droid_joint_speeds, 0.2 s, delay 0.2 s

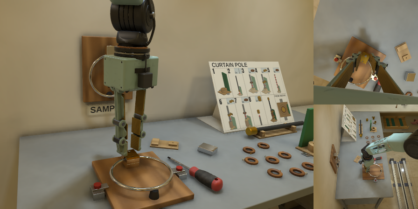R joints 44 57 87 0 36 114, 659 -618 74, 0 0 -100, 37 -93 0, 38. Torso joints 182. Camera 44 -387 383, 86 -43 -28, -43 -90 6

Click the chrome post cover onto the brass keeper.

[0.03, -0.08, -0.04, 0.07, 0.13, -0.09, 0.64, 0.000]
